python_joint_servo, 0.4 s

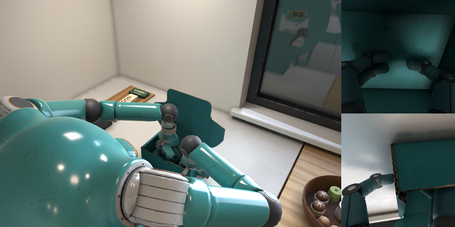R joints 53 44 -58 113 38 -82 -15, 460 -110 18, 39 9 -92, 2 99 10, 12, tips 0 -14 126, 12 15 130, -12 15 130. L joints 69 24 -60 76 61 -90 -33, 490 34 2, 0 0 -100, 6 100 0, 29, tips 0 24 129, 12 -23 130, -12 -23 130. Torso joints 475. Base. Camera -271 -451 847, 70 44 -56, 53 -85 1
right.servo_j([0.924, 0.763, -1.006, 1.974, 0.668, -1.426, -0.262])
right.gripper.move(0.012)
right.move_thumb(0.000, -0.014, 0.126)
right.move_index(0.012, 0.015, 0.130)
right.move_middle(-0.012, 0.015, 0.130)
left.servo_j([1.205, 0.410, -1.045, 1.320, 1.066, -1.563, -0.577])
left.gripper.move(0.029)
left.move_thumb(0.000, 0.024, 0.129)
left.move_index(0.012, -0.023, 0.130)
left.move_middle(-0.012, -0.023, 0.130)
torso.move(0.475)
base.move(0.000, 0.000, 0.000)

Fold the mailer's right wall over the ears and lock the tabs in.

right.servo_j([0.920, 0.764, -1.005, 1.970, 0.673, -1.417, -0.265])
right.gripper.move(0.000)
right.move_thumb(0.000, -0.005, 0.122)
right.move_index(0.012, 0.006, 0.125)
right.move_middle(-0.012, 0.004, 0.124)
left.servo_j([1.244, 0.436, -1.012, 1.378, 1.103, -1.633, -0.548])
left.gripper.move(0.038)
left.move_thumb(0.000, 0.029, 0.129)
left.move_index(0.012, -0.028, 0.130)
left.move_middle(-0.012, -0.028, 0.130)
